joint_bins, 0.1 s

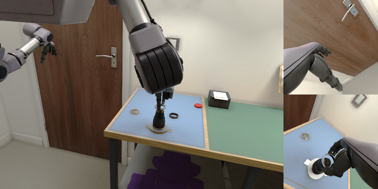R joints -48 32 125 4 -40 29, 252 -368 132, 0 -1 -100, 100 0 0, 47, tips 14 16 124, 23 77 125, 5 78 125, -12 43 56, -28 40 51. L joints -13 8 128 -11 -68 2, 419 353 252, 17 30 -94, -98 -2 -18, 96, tips 15 12 123, 26 -105 124, 5 -106 125, -16 -106 122, -40 -102 103. Torso joints 699. Base. Camera -575 -470 544, 89 21 -40, 25 -97 5

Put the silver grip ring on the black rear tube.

128 127 126 128 131 127 84 128 128 128 128 128 128 128 128 128 128 128 128 128 128 128 128 128 128 128 128 128 255 128 128 128 128 128 128 128 128 128 128 128 128 128 128 128 128 128 128 128
